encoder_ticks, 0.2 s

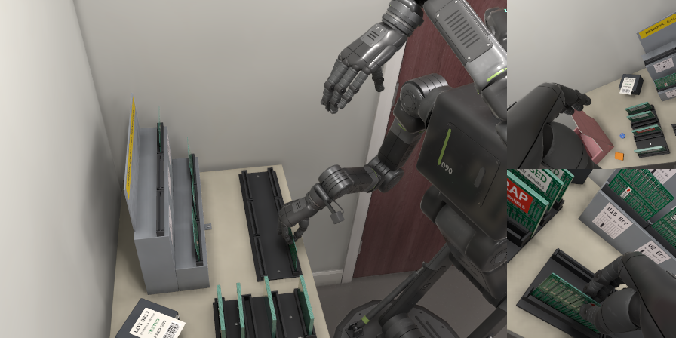R joints -1 13 -13 127 -9 -90 32, 381 -216 885, 2 -1 -100, 96 -29 2, 0, tips 15 41 124, 23 53 125, 6 52 125, -10 40 62, -21 40 56. L joints 138 1 -75 70 -84 108 -109, 362 -72 1452, 0 0 -100, -100 0 0, 96, tips 15 12 123, 21 -106 124, 4 -106 125, -13 -107 122, -28 -104 102. Torso joints 376. Base. Camera 862 552 1960, -32 -67 -67, -91 42 0
2033,2193,1896,3491,1950,1023,2413,0,15,41,124,23,53,125,6,52,125,-10,40,62,-21,40,56,3621,2062,1192,2846,1089,3275,811,96,15,12,123,21,-106,124,4,-106,125,-13,-107,122,-28,-104,102,376,0,0,2048

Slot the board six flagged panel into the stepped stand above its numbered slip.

2063,2190,1902,3515,1960,972,2398,0,17,57,118,22,47,123,5,42,120,-10,40,59,-20,39,55,3621,2062,1192,2846,1089,3275,811,96,15,12,123,21,-106,124,4,-106,125,-13,-107,122,-28,-104,102,376,0,0,2048
